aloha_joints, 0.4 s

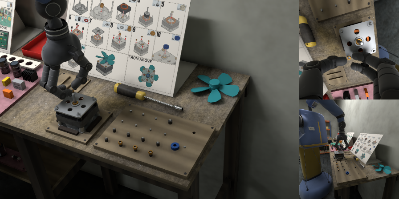R joints 117 13 -114 118 -63 15 -26, 596 61 65, 0 -1 -100, -77 -63 1, 10, tips 0 -17 159, 15 16 160, -15 15 160. Torso joints 575. Camera 787 -917 766, 2 79 -62, 99 -9 -7
[2.045, 0.221, -1.996, 2.068, -1.092, 0.264, -0.447, 0.06, 0.000, -0.017, 0.159, 0.015, 0.016, 0.160, -0.015, 0.015, 0.160, 0.575]

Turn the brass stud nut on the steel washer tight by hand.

[2.068, 0.220, -2.025, 2.076, -1.052, 0.272, -0.850, 0.00, 0.000, -0.015, 0.159, 0.015, 0.008, 0.160, -0.015, 0.007, 0.160, 0.574]
